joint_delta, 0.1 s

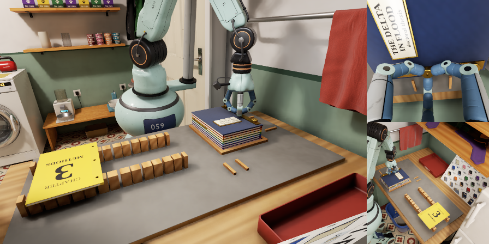R joints -34 18 125 -10 30 -99, 305 220 73, 1 0 -100, -79 61 -1, 14, tips 0 -16 132, 13 7 132, -12 7 132. Torso joints 256. Base. Camera 884 -244 363, -84 36 -40, 41 91 -4

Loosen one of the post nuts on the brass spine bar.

R503500500505499215487t500516488i482485483m521487480 B500500500
